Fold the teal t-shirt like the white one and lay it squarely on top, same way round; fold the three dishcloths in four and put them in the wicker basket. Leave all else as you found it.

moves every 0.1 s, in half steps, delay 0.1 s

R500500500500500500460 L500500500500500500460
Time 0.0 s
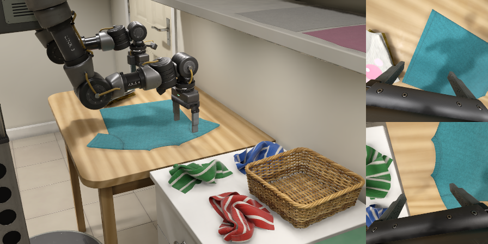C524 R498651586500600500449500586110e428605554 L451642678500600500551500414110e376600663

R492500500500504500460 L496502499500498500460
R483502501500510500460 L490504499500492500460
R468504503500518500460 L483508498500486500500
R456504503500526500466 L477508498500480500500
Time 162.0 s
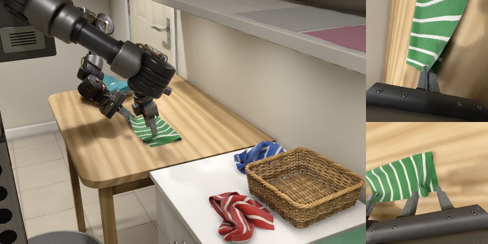C524 R468658595513596523542516411045e477583520 L445669648568570521437571468002e409587699

L500498500
L500494500
L493498499
L483502495496502504500
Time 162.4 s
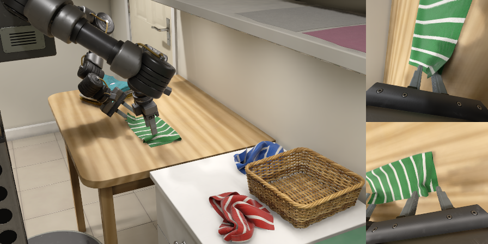C524 R468658595513596523542516411045e477583520 L445667648568570521438571467023e409586700

L476498491492502509500
L469490493485504513500
L469482495479506516500
L475476504474508514500
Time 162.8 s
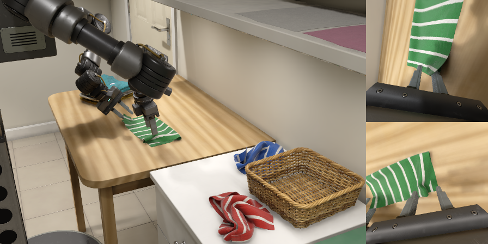C524 R468658595513596523542516411045e477584520 L441666646564575514432564464025e405588704

L481476512472508509500
L486472517469508507500
L488472522469508507500
L488472524469508507500
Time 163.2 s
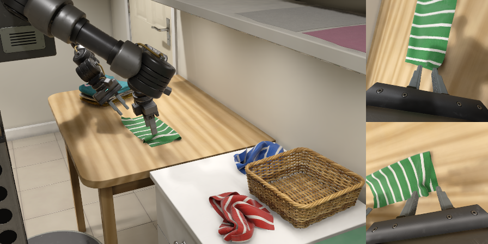C524 R468658595513596523542516411045e477583520 L437661648559581496426551456025e380594719

L485472525471508508500
L483468528472508507500
L481466529475508507500
L480462533480506504500
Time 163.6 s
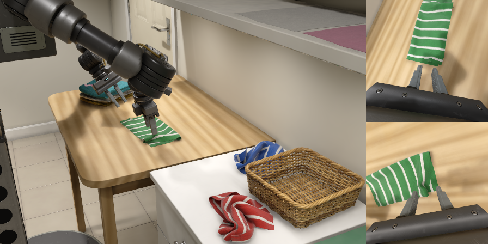C524 R468658595513596523542516411045e477583520 L434655654554581477421538451025e370587729

L480458536486504498500
L479454540490504496500
R500500500 L479452546490504496500
L479446555490502496500
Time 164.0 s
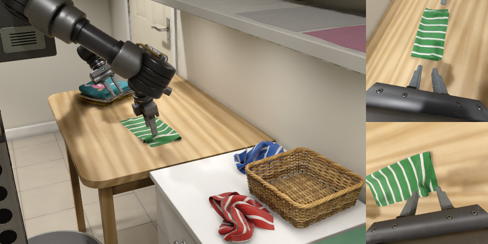C524 R468658595513596523542516411045e477583520 L429646661553578467420534451025e361578737

L478444556490502496500
L478444556491502495500
L481446553491504495500
L485456543493502496500
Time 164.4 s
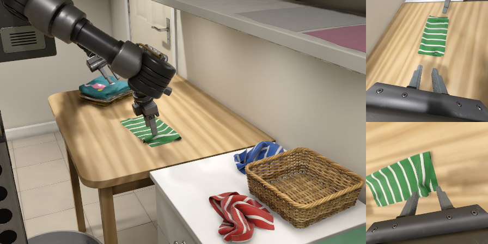C524 R468658595513596523542516411045e477583520 L425635672555574462420533449025e348566744

L488466533496502499500
L494480519497500500500
hold
hold
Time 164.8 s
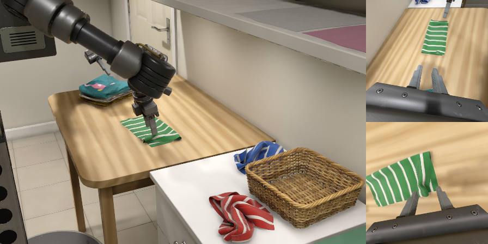C524 R468658595513596523542516411045e477583520 L423629678556572459420533449025e340559747

hold
hold
R495496514500498500505e511490521
R491494530e519478545
R488492549497498500500e528468573
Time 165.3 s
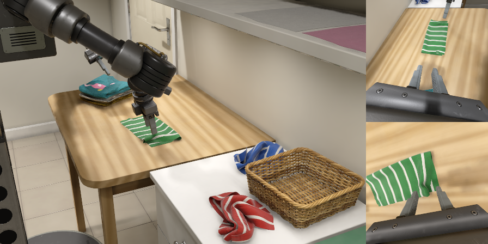C524 R468657596513596523543516411049e478583521 L423629678556572459420532449025e340559747

R484492561496496502500e526462592
R480492571494496500500e521466604
R479492573494496500500e512464610
R476494573494494500500e505468606
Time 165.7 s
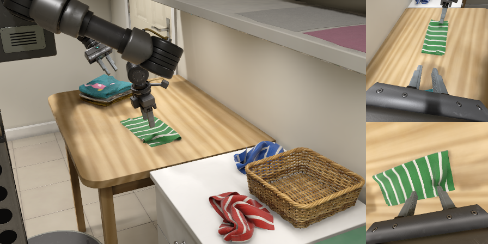C524 R464656609512597521545514412050e483576538 L423629678556572459420532449025e340559747

R476496573496494502500e495476599
R476498573496496502500e488484592
R474498575496496502500e485476595
R473502570493496499500e477480598
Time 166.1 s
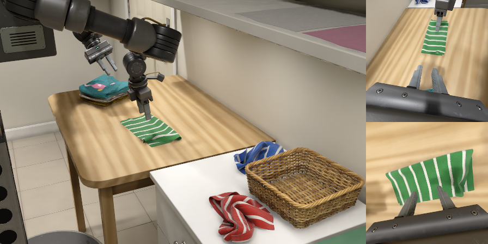C524 R459655624510598518548511413050e482571558 L423629678556572459420532449025e340559747

R474506569491498497500e465486599
R473514567489500498500e458482603
R474520566487502496500e448486602
R474526563487502496500e441500593
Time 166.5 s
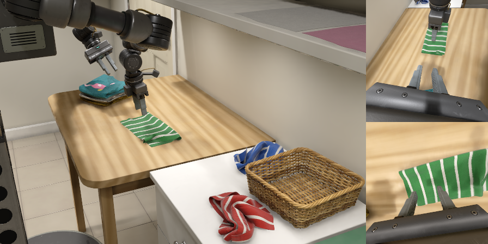C524 R454657638511599511549504413050e476567578 L423629678556572459420532449025e340559747

R475526556490500496500e441510579
R479524543491500497500
R484518532494500497500
R492510517
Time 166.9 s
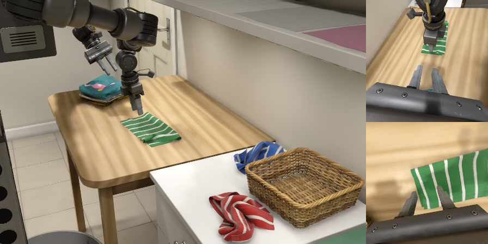C524 R450663648513599504548497412050e465568594 L423629678556572459420532449025e340559747

hold
hold
hold
hold
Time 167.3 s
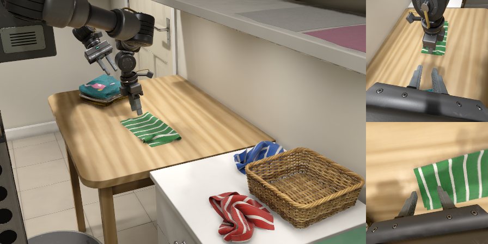C524 R449663650514599503548496413050e462569597 L423629678556572459420532449025e340559747

R500504500
R500508500
R499514499
R499516499
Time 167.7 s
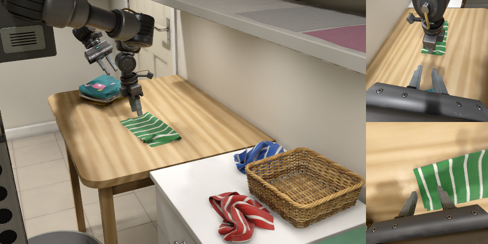C524 R449664650514599503548496412050e462569597 L423629678556572459420532449025e340559747

R499518499
R499520499499500499500
R499520499
R499518499
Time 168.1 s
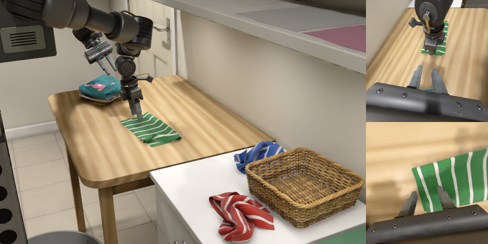C524 R449668649514599503548496413050e460572597 L423629678556572459420532449025e340559747

R499514499
R499510499
R500506500
hold
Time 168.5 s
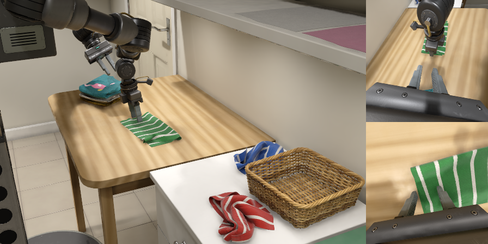C524 R448671649514599503548496413050e459573598 L423629678556572459420532449025e340559747

hold
hold
R504502496499500501488
R505502491
hold
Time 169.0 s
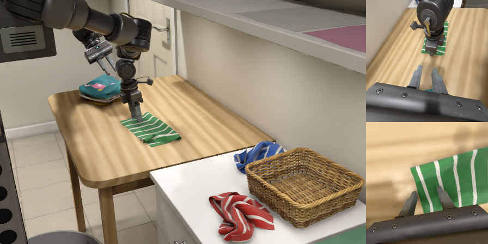C524 R449671649514599503548496413042e459573597 L423629678556572459420532449025e340559747

hold
hold
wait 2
R504502493499500499490
R507502490499500499490
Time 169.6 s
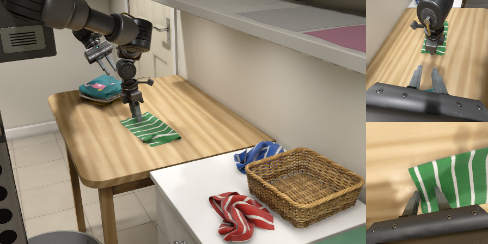C524 R449671649514599503548496413038e460573597 L423629678556572459420532449025e340559747

R505502491499500499490
R503502494500500500497
hold
hold
